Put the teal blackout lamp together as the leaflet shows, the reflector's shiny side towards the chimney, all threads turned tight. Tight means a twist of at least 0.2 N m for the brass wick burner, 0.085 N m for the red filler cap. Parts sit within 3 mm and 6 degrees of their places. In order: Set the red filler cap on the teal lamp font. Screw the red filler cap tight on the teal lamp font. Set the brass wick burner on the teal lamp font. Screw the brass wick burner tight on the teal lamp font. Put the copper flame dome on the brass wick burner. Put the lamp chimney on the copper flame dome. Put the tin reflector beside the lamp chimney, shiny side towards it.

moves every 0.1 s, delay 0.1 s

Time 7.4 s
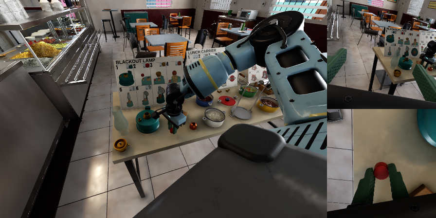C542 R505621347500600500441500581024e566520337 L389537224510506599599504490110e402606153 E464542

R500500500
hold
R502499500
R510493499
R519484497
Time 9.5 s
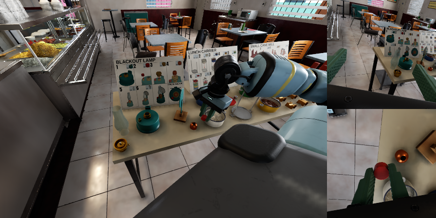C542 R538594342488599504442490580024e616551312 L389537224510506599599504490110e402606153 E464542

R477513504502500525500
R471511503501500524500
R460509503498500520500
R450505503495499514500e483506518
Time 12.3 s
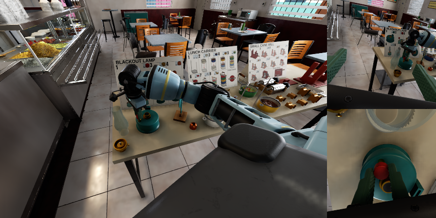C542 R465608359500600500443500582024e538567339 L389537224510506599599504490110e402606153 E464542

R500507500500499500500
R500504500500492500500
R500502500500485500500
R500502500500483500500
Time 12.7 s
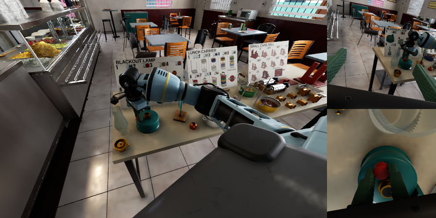C542 R465611359500600500436500577024e538569338 L389537224510506599599504490110e402606153 E464542

R500502500500482500500
R501502500500482500500
R501502500500481499500
R502502500500481499500
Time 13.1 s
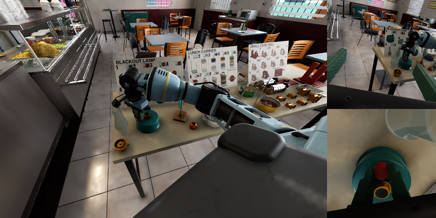C542 R465611359499600500418499557024e539568339 L389537224510506599599504490110e402607153 E464542

R501502501499482500500
R500502502499482500500
R499502502500483500500
R499502500500489500500
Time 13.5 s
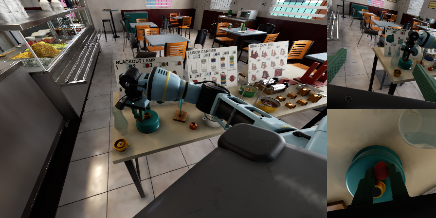C542 R465611359499600500405500532024e539567339 L389537224510506599599504490110e402606153 E464542

R500501499
hold
hold
hold
R500503500
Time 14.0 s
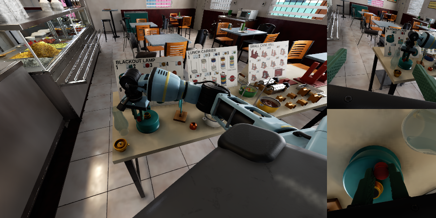C542 R465612359499600500403499526024e539567339 L389537224510506599599504490110e402606153 E464542

R500505500500504500500
R500504500500525500500
R500502500500547500500
R499502500501557500500
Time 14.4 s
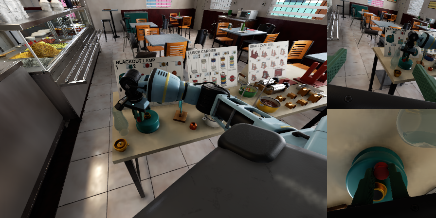C542 R465613359499600500409500541024e539567339 L389537224510506599599504490110e402606153 E464542

R499502500501559500500
R499502500501559501500
R499502500501559501500
R499502500501559501500
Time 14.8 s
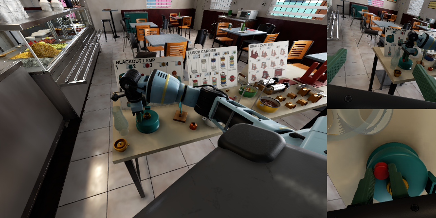C542 R465613359500600500483500599024e538570338 L389537224510506599599504490110e402607153 E464542

R499502500501560501500e498513496
R499502500501560501500
R499502500501556500500
R499502500501536500500
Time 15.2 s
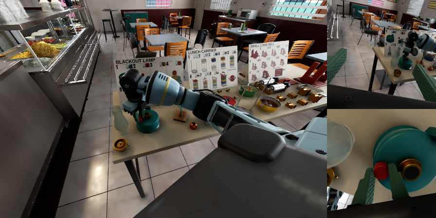C542 R465612359500600499557501582024e537574336 L389537224510506599599504490110e402606153 E464542

hold
hold
hold
R499501500500501500510
hold
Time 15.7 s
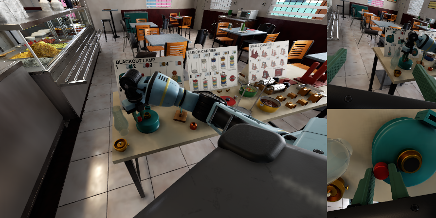C542 R465613359500600500580500560024e536575336 L389537224510506599599504490110e402606153 E464542

hold
hold
R500500500500488500500e503492503
R500500501500468500500
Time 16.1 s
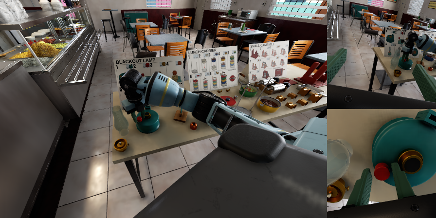C542 R465613359500600500580500560034e536575336 L389537224510506599599504490110e402606153 E464542

R501499501500455500500
R501499500500451499500
R500499500500450499500
R500500500499450500500
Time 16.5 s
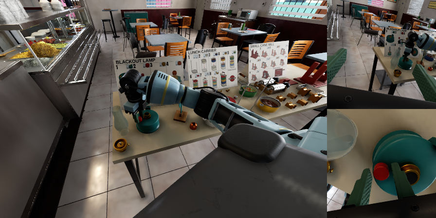C542 R465613359500600500533500594034e538571337 L389537224510506599599504490110e402606153 E464542

R500500500499450500500
R500500500499450499500
R500499500500451499500
R500500500500450500500
